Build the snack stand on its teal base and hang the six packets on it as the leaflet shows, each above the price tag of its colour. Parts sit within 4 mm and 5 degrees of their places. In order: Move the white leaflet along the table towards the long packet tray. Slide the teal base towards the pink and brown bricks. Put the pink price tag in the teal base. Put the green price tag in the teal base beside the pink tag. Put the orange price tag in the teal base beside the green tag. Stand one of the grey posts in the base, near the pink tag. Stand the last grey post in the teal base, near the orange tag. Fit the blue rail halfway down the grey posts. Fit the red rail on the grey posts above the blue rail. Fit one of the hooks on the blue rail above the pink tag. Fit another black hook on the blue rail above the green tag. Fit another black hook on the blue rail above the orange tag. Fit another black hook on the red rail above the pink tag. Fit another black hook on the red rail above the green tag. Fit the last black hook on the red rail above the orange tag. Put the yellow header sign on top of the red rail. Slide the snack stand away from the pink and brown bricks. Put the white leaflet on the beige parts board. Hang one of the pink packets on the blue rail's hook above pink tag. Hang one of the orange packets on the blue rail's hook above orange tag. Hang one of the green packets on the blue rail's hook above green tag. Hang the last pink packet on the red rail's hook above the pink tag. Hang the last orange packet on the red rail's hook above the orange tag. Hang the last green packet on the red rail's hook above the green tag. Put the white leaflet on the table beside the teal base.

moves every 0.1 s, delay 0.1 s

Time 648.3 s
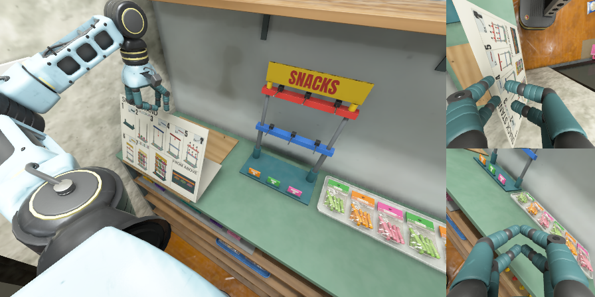C546 R604633247510546588582446518000t519493630i519506630m481507630r481494630e604552147 L448575361494600492433490426018t519485616i519451631m481458631r481493618e406547309 E542546

R554486478468467467500e491485491
R557477468468469469500e488487488
R556467459468471473500e487490488
R551460450469474478500e487493489
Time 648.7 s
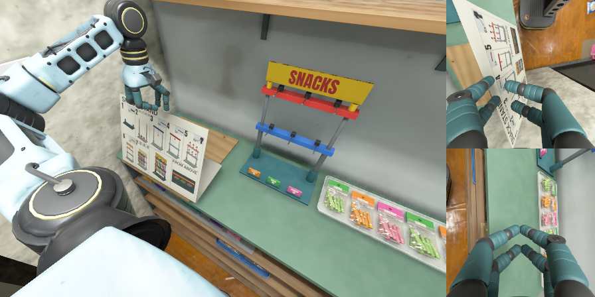C546 R622630241503574567536437568000t519493630i519506630m481507630r481494630e600546144 L448575361494600492433490426018t519485616i519451631m481458631r481493618e406547309 E542546

R544454444470476483500e487496489
R536449441472478488500e487498489
R526448439474481492500e487502489
R516449440477484496500e488505490
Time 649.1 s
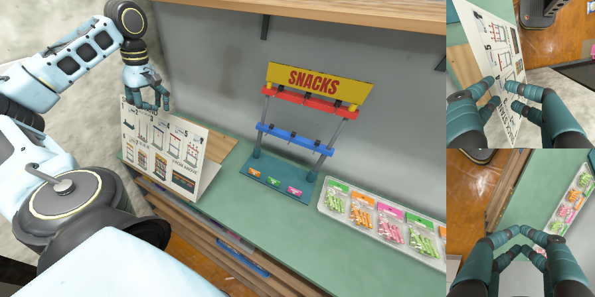C546 R639614222507592537497463593000t519493630i519506630m481507630r481494630e595544139 L448575361494600492433490426018t519485616i519451631m481458631r481493618e406547309 E542546

R507452442480486499500e489506491
R500457447483487502500e491506493
R496463453486489503500e493505495
R494470462489492504500e495506496
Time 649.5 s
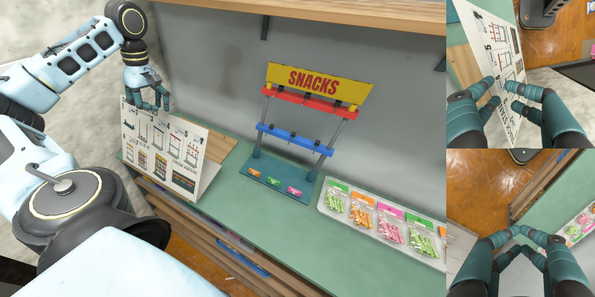C546 R644597200506599515478487597000t519493630i519506630m481507630r481494630e590546135 L448575361494600492433490426018t519485616i519451631m481458631r481493618e406547309 E542546

R494477470491494504500e497503498
R494485480494496503500e499504499
R496492488496497502500e500503500
Re500500500
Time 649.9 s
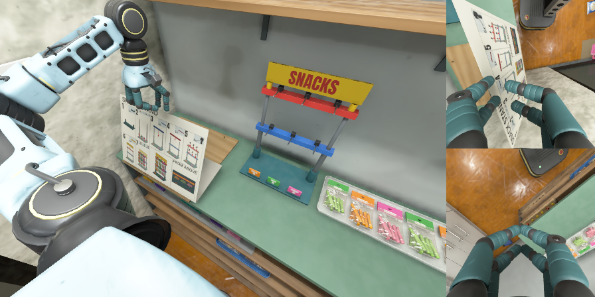C546 R642587188501600504470497595000t519493630i519506630m481507630r481494630e588547134 L448575361494600492433490426018t519485616i519451631m481458631r481493618e406547309 E542546

R499499498499500501500
R499500500
hold
hold
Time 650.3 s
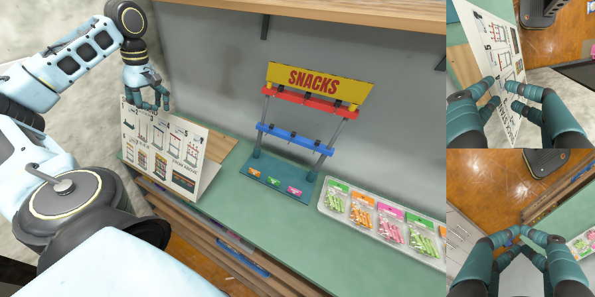C546 R641586187500600502469498595000t519493630i519506630m481507630r481494630e588547134 L448575361494600492433490426018t519485616i519451631m481458631r481493618e406547309 E542546

B500499502
Rr500503499 B498495509
B495489520
B492482531
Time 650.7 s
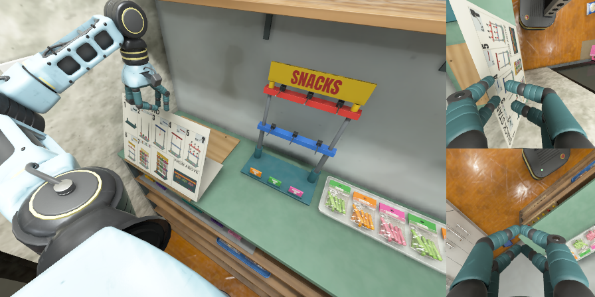C546 R641586187500600502469498595000t519493630i519506630m481507630r481494630e587547133 L448575360494600492433490426018t519485616i519451631m481457631r481493618e407547309 E542546

Rt500503499 B490475542
B488469552
L501498497 B486465561
B485461567
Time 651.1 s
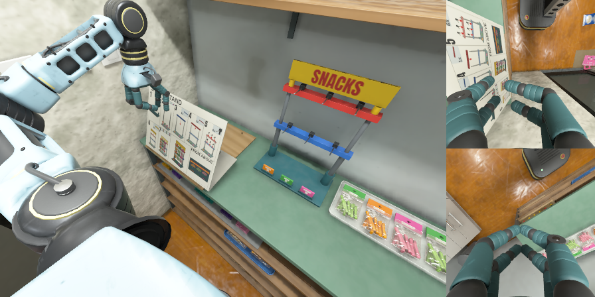C546 R641586187500600502469498595000t519493630i519506630m481507630r481494631e585547133 L448575360494600492433490426018t519485616i519451631m481457631r481493618e408547312 E542546

B484458572
B484456575
B484455577
Rt500502499 B484456576
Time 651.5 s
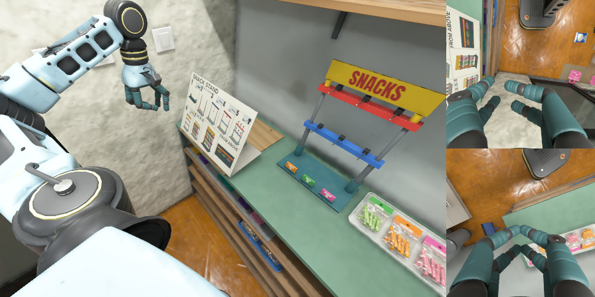C546 R641586187500600502469498595000t519493630i519506630m481507630r481494631e585547133 L448575361495600492433491426018t519485616i519451631m481457631r481493618e408547314 E542546

B484457573
B485460569
B486464563
B488468555
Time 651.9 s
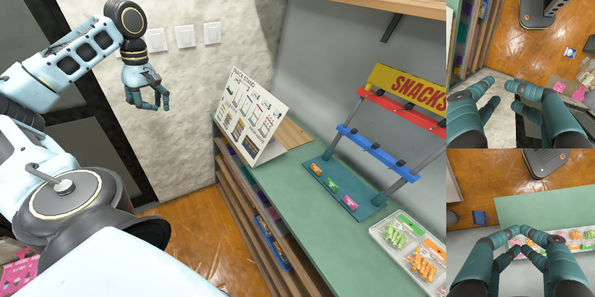C546 R641586187500600502469498595000t519493630i519506630m481507630r481494631e585547134 L448575361494600492433491426018t519486616i519451631m481457631r481493618e408547313 E542546

B490473545
B492480535
B494487524
B497493512
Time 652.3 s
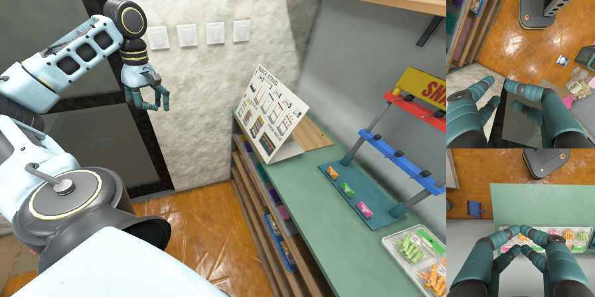C546 R641587188499600502469498595000t519493630i519506630m481507630r481494631e587547135 L448575361494600493433491426018t519486616i519451631m481458631r481493618e406547311 E542546

hold
hold
Rm500496499
hold
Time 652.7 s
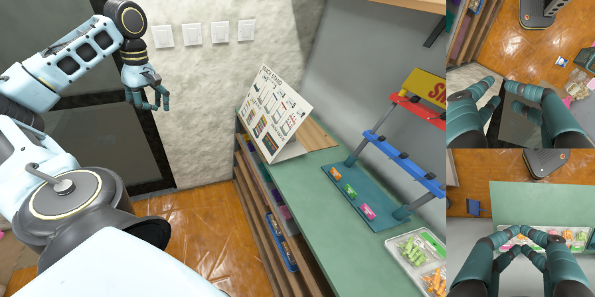C546 R641586187500600502469498595000t519493630i519506630m481507630r481494631e588547134 L448575361494600492433490426018t519485616i519451631m481457631r481493618e406547308 E542546

hold
hold
hold
Rr500504498
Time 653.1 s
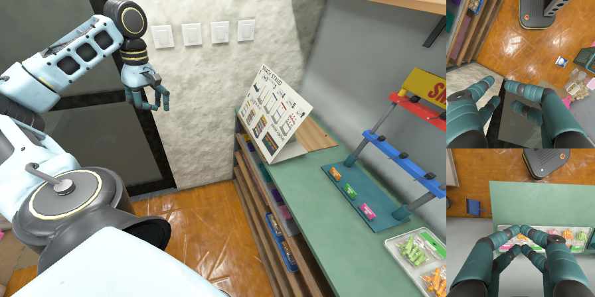C546 R641586187500600502469498595000t519493630i519506630m481507630r481494631e588547134 L448575361494600492433490426018t519485616i519451631m481457631r481493618e406547309 E542546

hold
hold
hold
R499502499 L499501499
R499506499e500507500 L499506499e500507500
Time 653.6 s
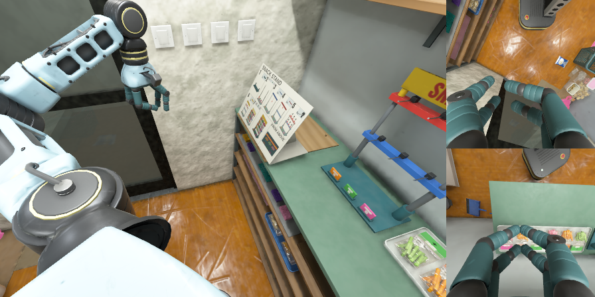C546 R641586187500600502469498595000t519493630i519506630m481507631r481494630e588547134 L448575361494600492433490426018t519485616i519451631m481457631r481493618e406547309 E542546

R499513499e500514500 L499514499e500514500
R500521499e500521500 L500521499e500521500
R500527500e500523500 L500527500e499523499
R500528499e499523500 L500528499e499523498
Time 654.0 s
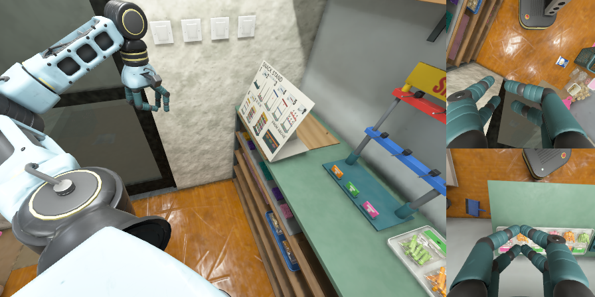C546 R641587187500600502469498595000t519493630i519506630m481507631r481494630e588546134 L448576361494600492433490426018t519485616i519451631m481457631r481493618e406546309 E542546

R499526499e499524500 L499526499e499524499
R499526499r500503499e500525500 L499525499e500525500
R499524499e500525500 L499523499e500525500
R500523499m500497499e500524500 L499523499e500524500
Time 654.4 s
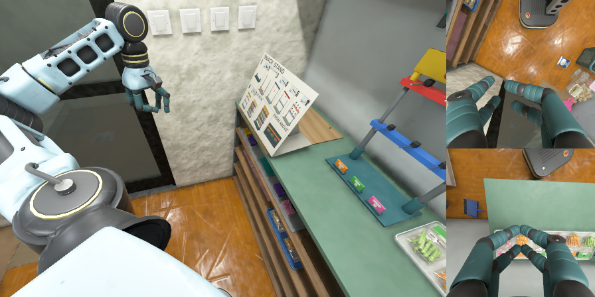C546 R641588187500600502469498595000t519493630i519506630m481507631r481494631e588546134 L448577361494600492433490426018t519485616i519451631m481457631r481493618e406545308 E542546

R500523499r500503498e500524500 L499523499e500524500
R499523499e500524500 L499524499e500524500
R499523500e500524500 L500523500e500524500
R499525500e500524500 L500524500e500524500
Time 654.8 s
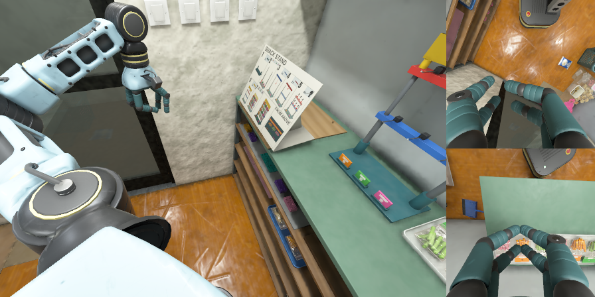C546 R641588187500600502469498595000t519493630i519506630m481507631r481494630e588546134 L448577361494600492433490426018t519485616i519451631m481457631r481493618e406546308 E542546

R500524500e500525500 L500524499e500525500
R500524499e500526500 L499524499e500526500
R500522499e501527500 L499522499e501527501
R499517499e501524501 L499517499e501524502
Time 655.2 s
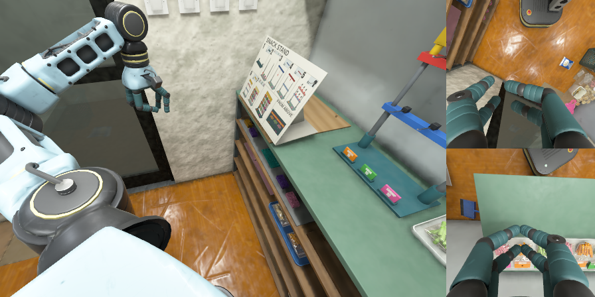C546 R641587187500600502469498595000t519493630i519506630m481507631r481494630e588546134 L448576361494600492433490426018t519485616i519451631m481457631r481493618e406545308 E542546

R499510499e501515500 L500510499e502515502
Rr500504499
hold
hold
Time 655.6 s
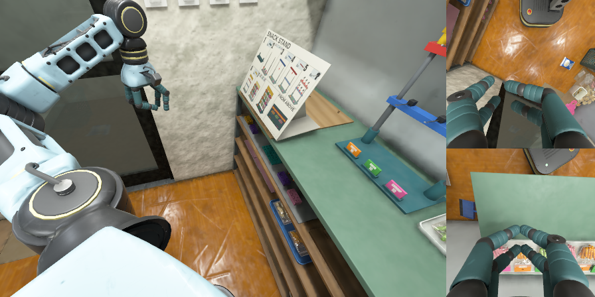C546 R641586187500600502469498595000t519493630i519506630m481507631r481494630e588547134 L448575360494600492433490426018t519485616i519451631m481457631r481493618e406547309 E542546

L499500500 E496499
E480495
E454487
E421477
E391468
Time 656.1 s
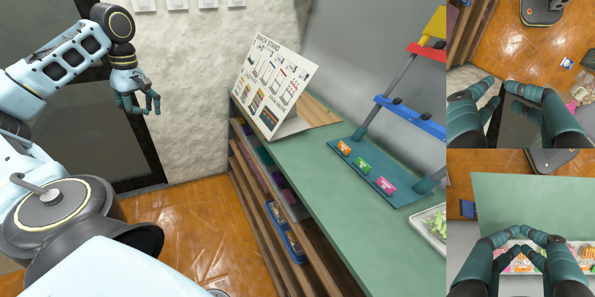C545 R644587197499600502462498592000t519493630i519506630m481507631r481494631e595547140 L438575356495600492439490422018t519485616i519451631m481457631r481493618e401547301 E538545

E367461
E352457
L500500499 E348456
E354458
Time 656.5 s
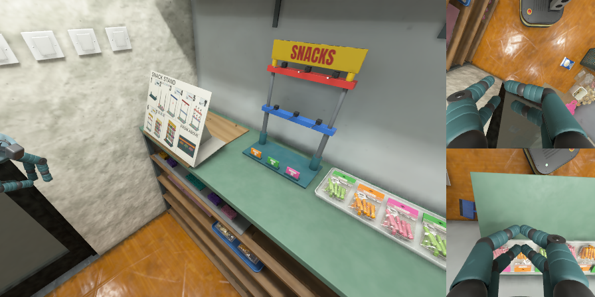C536 R640590270498600501420498560000t519493630i519506630m481507631r481494631e626551196 L382579303500600490487490401018t519485616i519451631m481457631r481493618e377551237 E507536

E371463
E396470
E429480
hold
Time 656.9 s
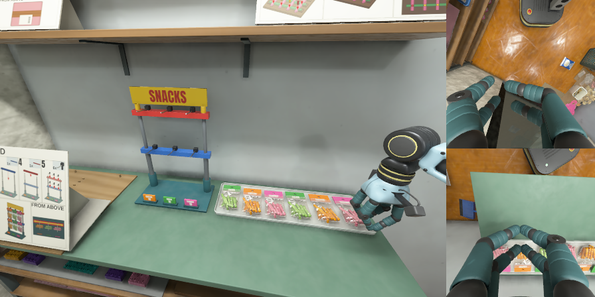C526 R592595337498600500400498506000t519493630i519506630m481507631r481494631e622555268 L359583221505600492544490411018t519485616i519451631m481457631r481493618e392555163 E474526

hold
hold
hold
hold
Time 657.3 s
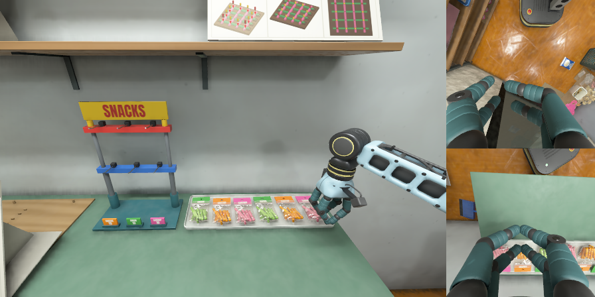C524 R576596348498600500400498492000t519493630i519506630m481507631r481494631e615556283 L361584201506600493556490417018t519485616i519451631m481457631r481493618e402556149 E466524

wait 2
R505503511499500500500t500499500i500500499m500499499r500501499
R511508525498500500500t500488501i500512501m500511501r500488501
R518514542497501499500t500474501i500527501m500526501r500473501
R523519554496501499500t500471500i500532501m500531500r500468500
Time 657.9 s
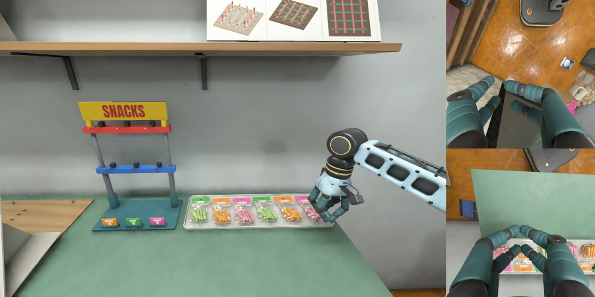C524 R577597352498600499400498492001t519490631i519507630m481509631r481493631e614557286 L361584201506600493556491417018t519485616i519451631m481457631r481493618e402556149 E466524

R526521562496501498500
R527523565497501498500m500513499
R526524563497501498500t500497500i500505500r500495500
R524526556498501498500
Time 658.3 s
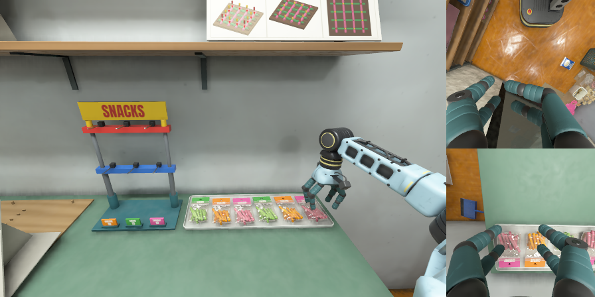C524 R586604372498600492400498494059t519462631i519537631m481537631r481463631e604559303 L361584201506600493556490417018t519485616i519451631m481457631r481493618e402556148 E466524

R517528539499501498500
R510527522
R505518508501500497500
R503508502
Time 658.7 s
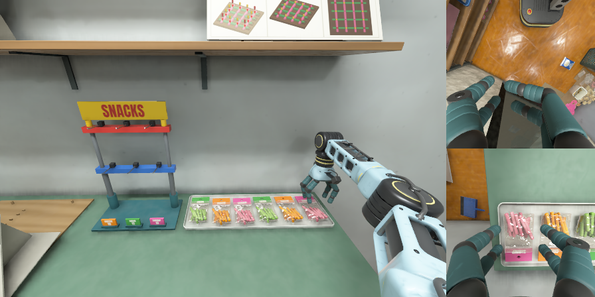C524 R592614388498599488400498495061t519462631i519539631m481539631r481461631e588563318 L361584201506600493556490417018t519485616i519451631m481457631r481493618e402556148 E466524

hold
hold
hold
hold
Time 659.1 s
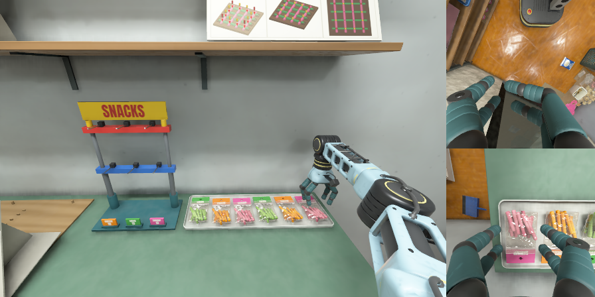C524 R593616389501599489400500495061t519462631i519539631m481539631r481461631e588564319 L361584201506600493556490417018t519485616i519451631m481457631r481493618e402556148 E466524

hold
R500511501500501501500
R499523502
R499530502501501500500
R500528501501501500500
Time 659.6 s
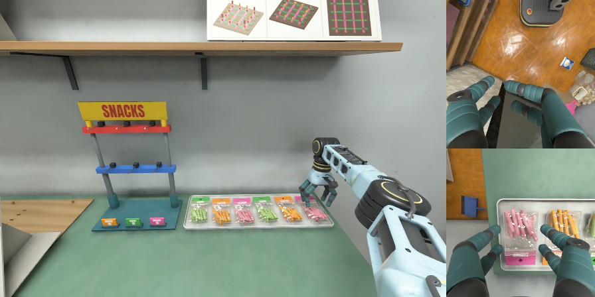C524 R593620390500599489400499496061t519462631i519539631m481539631r481461631e586565319 L361584201506600493556490417018t519485616i519451631m481457631r481493618e402556148 E466524

R500524500501501500500
R500520499
R500513499
hold
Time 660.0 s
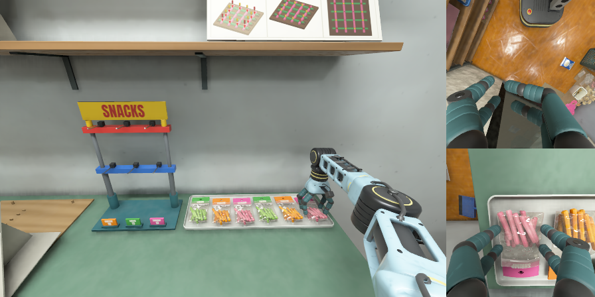C524 R593629390500599490400500497061t519462631i519539631m481539631r481461631e585568320 L361584201506600493556490417018t519485616i519451631m481457631r481493618e402556148 E466524

hold
hold
Rr500500499
Ri500500499
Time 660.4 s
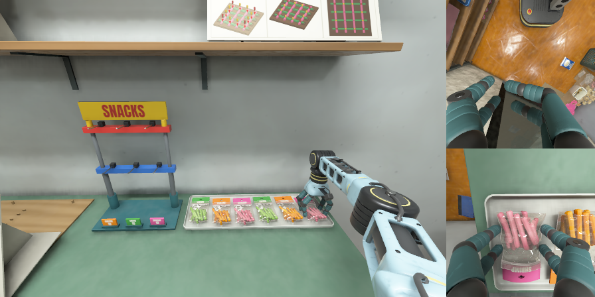C524 R593631390500600490400500497061t519461631i519539631m481539631r481461631e585569320 L361584201506600493556490417018t519485616i519451631m481457631r481493618e402556148 E466524

Rm500499500
hold
hold
Rt500510500i500490501m500489500r500510501
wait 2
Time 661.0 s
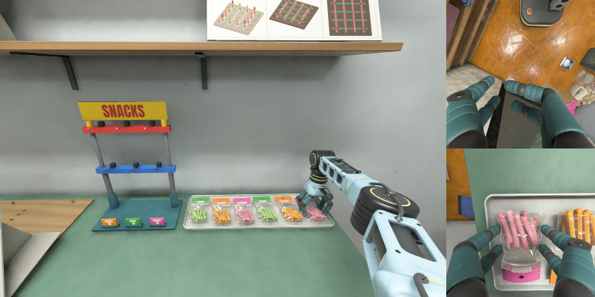C524 R593631390500600490400500497059t519463631i519538631m481538631r481462631e585569320 L361584201506600493556490417018t519485616i519451631m481457631r481493618e402556148 E466524

Ri500494500
hold
Rm500497500
hold
hold
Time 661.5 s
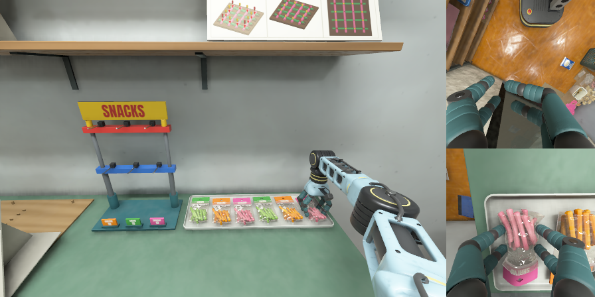C524 R593631390500600490400500497046t519470631i519531632m481530631r481470632e585569320 L361584201506600493556490417018t519485616i519451631m481457631r481493618e402556148 E466524

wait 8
R501488499
R501476499
R499465498
R495461497502500500500
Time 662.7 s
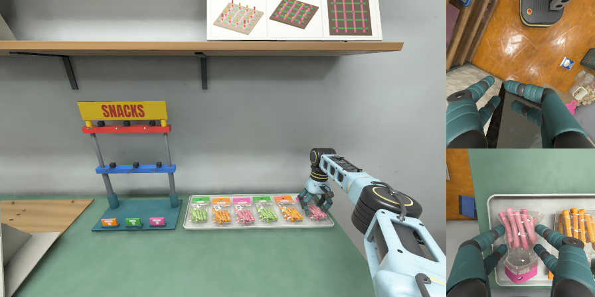C524 R593627390500600490400500497045t519470631i519531632m481530631r481470632e586567319 L361584201506600493556490417018t519485616i519451631m481457631r481493618e402556148 E466524

R482461495505500500500
R468465492509500500500
R451475488514500500500
R439485484517500501500
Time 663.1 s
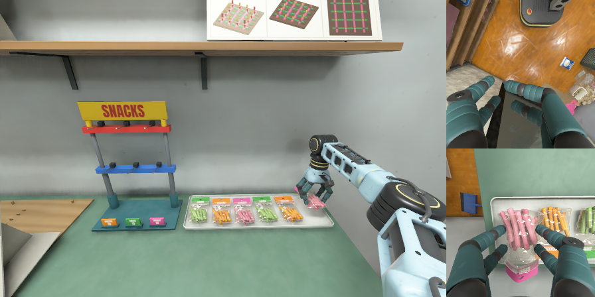C524 R587614389501600496400501497045t519470631i519530632m481530631r481470632e592563315 L361584201506600493556490417018t519485616i519451631m481457631r481493618e402556148 E466524

R432491482519500502500
R430493482519500502500
R429493482519499502500
R429494483519499503500
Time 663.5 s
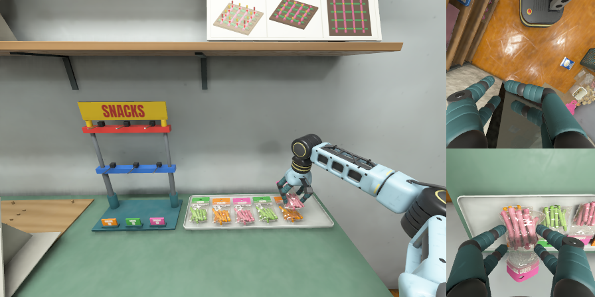C524 R564609384501598520400502497045t519470631i519530632m481530631r481470632e601561307 L361584201506600493556490417018t519485616i519451631m481457631r481493618e402556148 E466524

R430494483519499503500
R430494483519500502500
R430494483519500502500e481506520
R430493484520500502500e474506525
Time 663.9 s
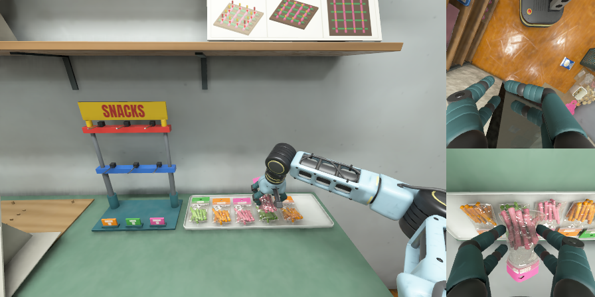C524 R539606379500590543400501497045t519470631i519530632m481530631r481470632e599562309 L361584201506600493556490417018t519485616i519451631m481457631r481493618e402556148 E466524

R430493484520499502500
R431493484520499501500
R431493484520499501500
R431494484520500501500
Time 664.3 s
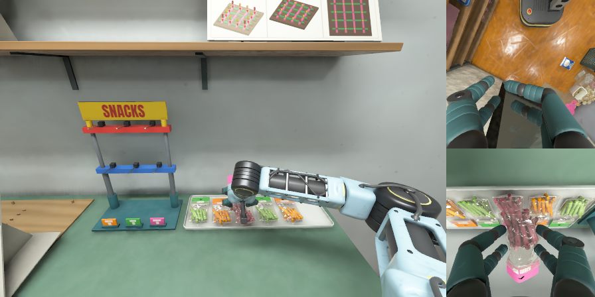C524 R513604374499577563400500497045t519470631i519530632m481530631r481470632e588565319 L361584201506600493556490417018t519485616i519451631m481457631r481493618e402556148 E466524

R431494484520500501500
R431494484520500501500
R431494484521499501500e430512512
R432494485521499501500e428510505
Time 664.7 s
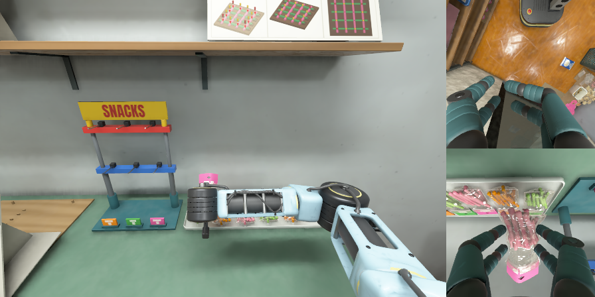C524 R488601368498559580400500498045t519470631i519530632m481530631r481470632e565571327 L361584201506600493556490417018t519485616i519451631m481457631r481493618e402556148 E466524

R432494486523499501500e429506499
R433495489524499501500
R439496494521499501500
R447498499516499501500
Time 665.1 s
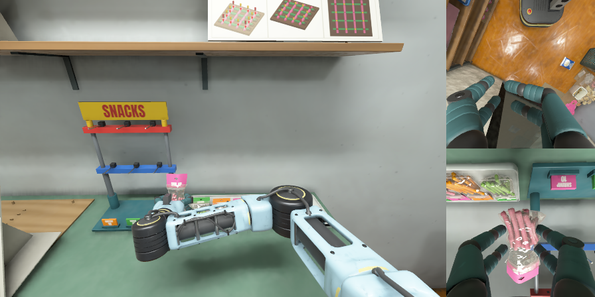C524 R463599364497535594400500497045t519470631i519530632m481530631r481470632e539574328 L362585201506600493556490417018t519485616i519451631m481457631r481493618e402556148 E466524

R459499504510499500500
R470500507
R484501507
R495501504
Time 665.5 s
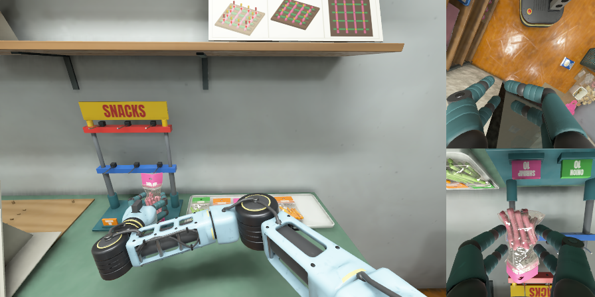C524 R445598364497520598400500497045t519470631i519530632m481530631r481470632e522576322 L362585201506600493556490417018t519485616i519451631m481457631r481493618e403556148 E466524

hold
hold
hold
hold
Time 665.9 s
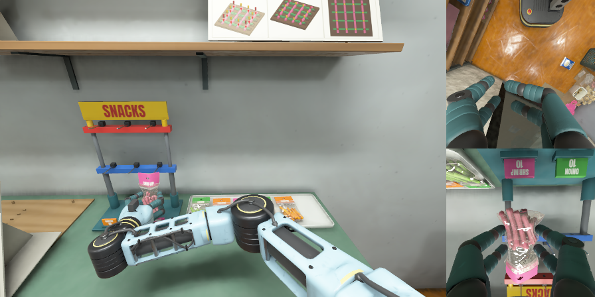C524 R444598365497520598400500497045t519470631i519530632m481530631r481470632e521576321 L362584201506600493556490417018t519485616i519451631m481457631r481493618e403556148 E466524

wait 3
R502499501
R503499501
hold
hold
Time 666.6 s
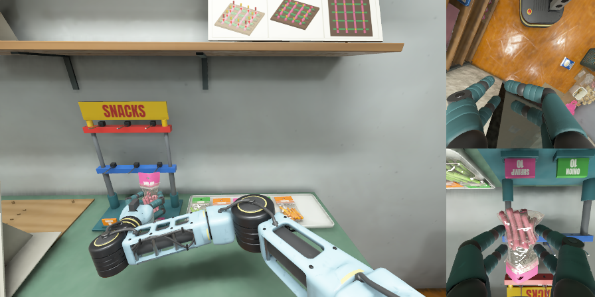C524 R444598365497520598400500497045t519470631i519530632m481530631r481470632e521576321 L362585201506600493556490417018t519485616i519451631m481457631r481493618e403556148 E466524

hold
R502501506
R502502513
R503503518
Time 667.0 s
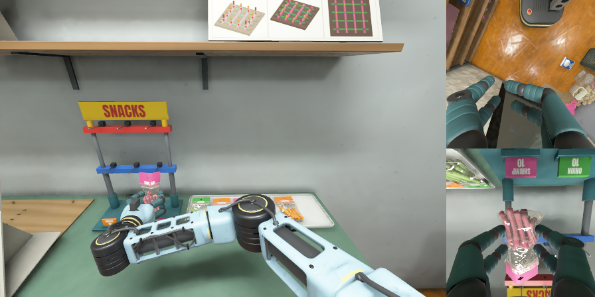C524 R444599367497520598400500497045t519470631i519530632m481530631r481470632e521576322 L362585201506600493556490417018t519485616i519451631m481457631r481493618e403556148 E466524

R503502519
R503502516
R503501513
R502501508
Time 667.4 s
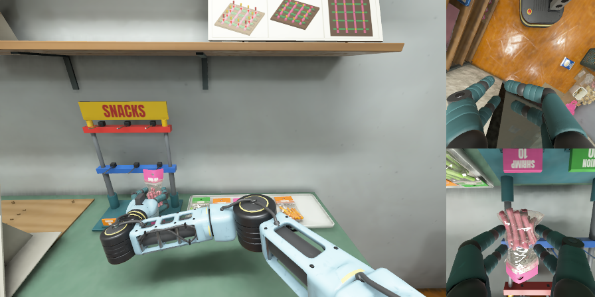C524 R444600373497520598400500497045t519470631i519530632m481530631r481470632e522576322 L362585201506600493556490417018t519485616i519451631m481457631r481493618e403556148 E466524

R501501506
R499503505
R498504506
R498505508
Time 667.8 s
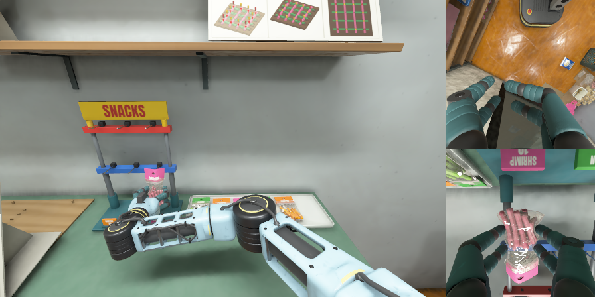C524 R444601376497520598400500497045t519470631i519530632m481530631r481470632e522576322 L362585201506600493556490417018t519485616i519451631m481457631r481493618e403556148 E466524

R498505510
R499505511501500501500
R501505512502500501500
R502504512503500500500
